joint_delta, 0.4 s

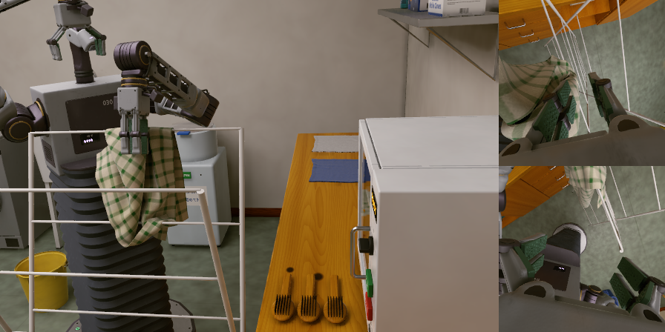R joints 161 33 -109 94 -31 108 -119, 355 -104 1478, 1 0 -100, 0 -100 0, 112. L joints 88 2 -53 69 69 -106 -75, 635 -90 1265, 21 -22 -95, 68 -67 30, 35. Torso joints 395. Camera 1759 -527 1597, -77 54 -33, 59 80 -6

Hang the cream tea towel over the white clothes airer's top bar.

R501500500501500500500500 L534488519472506492492516
